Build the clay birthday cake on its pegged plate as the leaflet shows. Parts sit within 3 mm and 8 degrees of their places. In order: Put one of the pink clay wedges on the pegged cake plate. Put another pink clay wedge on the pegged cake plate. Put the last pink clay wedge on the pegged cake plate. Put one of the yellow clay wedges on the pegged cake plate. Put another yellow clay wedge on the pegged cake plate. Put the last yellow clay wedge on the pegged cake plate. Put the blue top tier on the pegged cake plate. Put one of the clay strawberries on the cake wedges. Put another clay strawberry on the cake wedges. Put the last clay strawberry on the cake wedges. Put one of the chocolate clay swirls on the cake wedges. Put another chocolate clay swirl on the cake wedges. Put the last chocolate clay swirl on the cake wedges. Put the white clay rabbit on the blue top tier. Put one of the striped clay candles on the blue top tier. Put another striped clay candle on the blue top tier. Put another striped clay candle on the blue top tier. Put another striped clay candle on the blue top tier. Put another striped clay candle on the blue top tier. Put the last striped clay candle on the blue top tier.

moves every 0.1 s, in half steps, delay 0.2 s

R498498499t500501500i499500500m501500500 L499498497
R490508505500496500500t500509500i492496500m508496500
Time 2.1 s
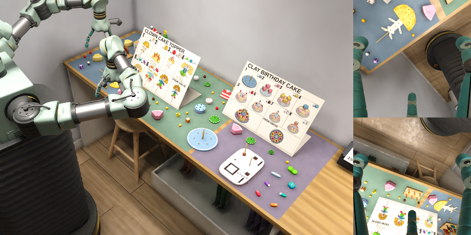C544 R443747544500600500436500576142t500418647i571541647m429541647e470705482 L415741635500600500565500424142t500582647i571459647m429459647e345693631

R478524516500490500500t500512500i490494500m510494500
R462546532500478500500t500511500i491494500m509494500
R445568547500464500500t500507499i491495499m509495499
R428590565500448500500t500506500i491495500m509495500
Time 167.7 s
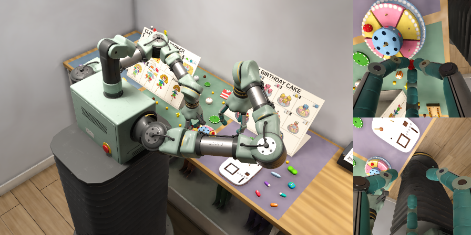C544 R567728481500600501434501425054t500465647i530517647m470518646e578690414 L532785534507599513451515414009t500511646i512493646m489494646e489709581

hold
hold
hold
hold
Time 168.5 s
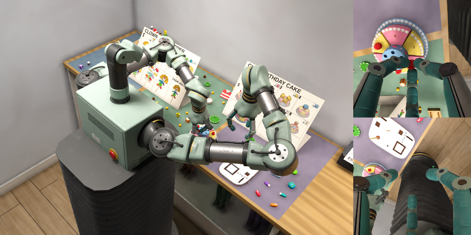C544 R571728476500600500434500425054t500465647i530517647m470518646e582691410 L536785529507599513451515414009t500511646i512493646m489494646e493709577

hold
hold
hold
hold
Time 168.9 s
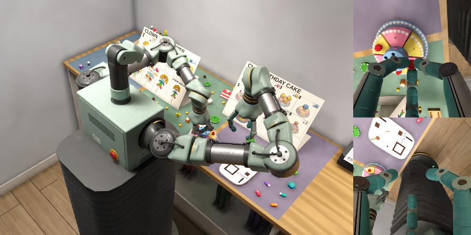C544 R571728476500600500434501425054t500465647i530517647m470518646e582690410 L536785529507599513451515414009t500512646i512493646m489494646e492709577

L499510496
L502524494
L503538492
L503544492
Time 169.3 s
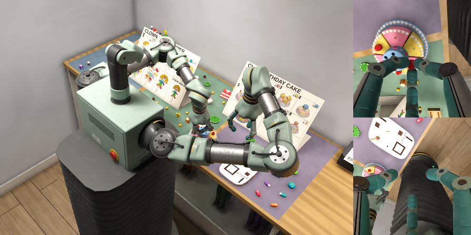C544 R571728476500600501434501425054t500465647i530517647m470518646e582691410 L537785529507599513451515414009t500512646i512493646m489494646e493709577

L502542494
L499538497
L498530499
L498522499
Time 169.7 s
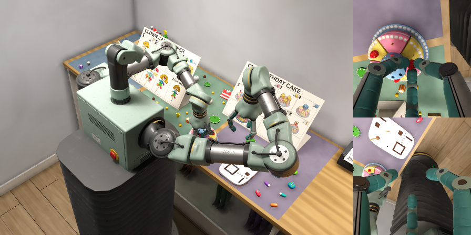C544 R571728476500600500434501425054t500465647i530517647m470518646e582691410 L537792528507599513451515414009t500512646i512493646m489494646e494714576

hold
hold
hold
hold
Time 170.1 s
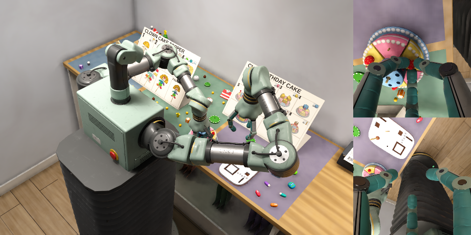C544 R571728476500600500434501425054t500465647i530517647m470518646e582691410 L537795528507599513451515414009t500512646i512493646m489494646e494716575

hold
hold
L496498501i491504495m507503496
L495498503
hold
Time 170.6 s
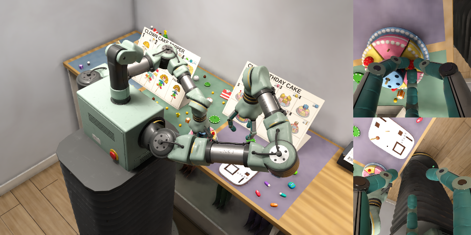C544 R571728476500600500434501425054t500465647i530517647m470518646e582691410 L537796528507599513451515414009t500512646i512493646m489494646e494716575

hold
hold
hold
Lt500498499i496502498m504501498
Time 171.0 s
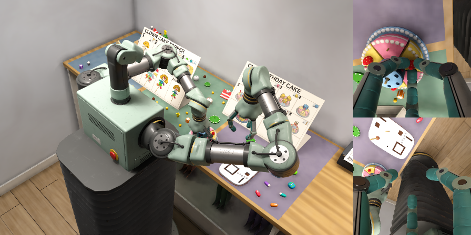C544 R571728476500600500434501425054t500465647i530517647m470518646e582691410 L537796528507599513451515414009t500512646i511494646m489494646e494716576

Lt500501500i499500500m501500500
Lt500502500i501499500m499499500
Lt500503500i502499500m498499500
Lt500504500i503498500m497498500
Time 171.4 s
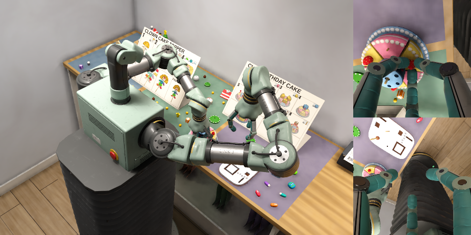C544 R571728476500600500434501425054t500465647i530517647m470518646e582691410 L537796528507599513451515414011t500513646i512493646m488493646e494716576

Lt500506500i505497500m495497500
hold
Lt500503500
Lt500502501
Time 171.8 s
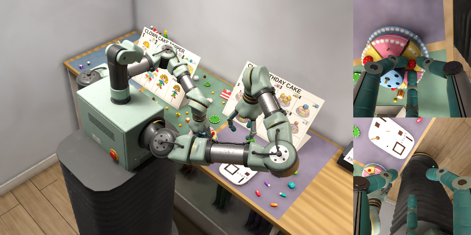C544 R571728476500600500434501425054t500465647i530517647m470518646e582691410 L537796528507599513451515414022t500519646i517491646m484491646e494716576

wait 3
L496484499
L496468499
L496450499
L497442501
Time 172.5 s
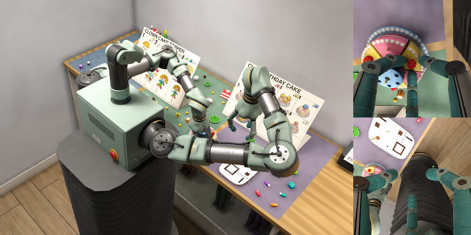C544 R571728476500600500434501425054t500465647i530517647m470518646e582691410 L537794528507599513451515414025t500521647i518490646m482490646e494715576

L497452501
hold
hold
hold
